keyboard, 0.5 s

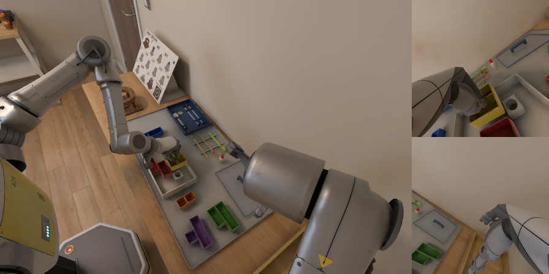R 184 414 190, 0 100 0, 84 0 54, 104, tips 9 -10 133, 25 112 135, 7 113 135, -11 113 131. L -91 727 494, 15 98 10, -82 18 -55, 0, tips 18 -44 133, 18 -56 136, 7 -48 68, -11 -47 60. Base. Camera 802, 4 76 65, 100 -6 0

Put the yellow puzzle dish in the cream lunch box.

L> f28
